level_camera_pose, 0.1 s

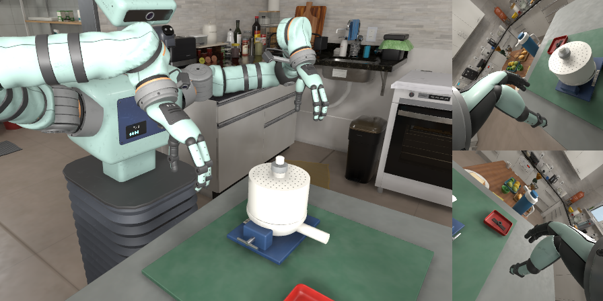R -61 239 458, 0 100 0, 64 0 -77, 60, tips 12 3 104, 21 75 105, 6 76 105. L 201 234 784, 0 100 0, -42 0 91, 70, tips 12 2 105, 20 -81 105, 6 -80 106. Base. Camera 491, 0 40 92, 100 0 0
R485560365500600500564500423060t500500500i500500500m500500500 L550558446500600500458500591070t500500500i500500500m500500500 B500500500

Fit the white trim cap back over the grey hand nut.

R485560364500600500564500423060t499500500 L551559446500600500458500591069i500499500
